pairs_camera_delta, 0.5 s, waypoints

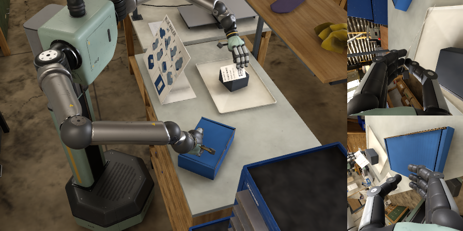R 102 105 1375, 31 6 95, -32 95 4, 15, tips 0 -17 145, 23 15 147, 0 15 147, -23 15 146. L 331 -248 1686, 25 96 -13, -21 19 96, 0, tips 0 7 145, 23 -5 146, 0 -7 147, -23 -6 145. Base. Camera 1225, -1 -70 -72

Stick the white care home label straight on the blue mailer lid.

R: position x=+4 y=+11 z=+22 rotation rx=+2.4 ry=+0.9 rz=-0.9 grip=+1 thumb thumb_x=+0 thumb_y=+0 thumb_z=+0 index index_x=+0 index_y=+0 index_z=+0 middle middle_x=+0 middle_y=+0 middle_z=+0 ring ring_x=+0 ring_y=+0 ring_z=+0 | L: position x=-38 y=+85 z=-79 rotation rx=+2.3 ry=+5.6 rz=+10.5 thumb thumb_x=+0 thumb_y=-3 thumb_z=-1 index index_x=+0 index_y=+0 index_z=+0 middle middle_x=+0 middle_y=+6 middle_z=-2 ring ring_x=+0 ring_y=-1 ring_z=+1 | base forward=+0 left=+0 turn_left=+0.0
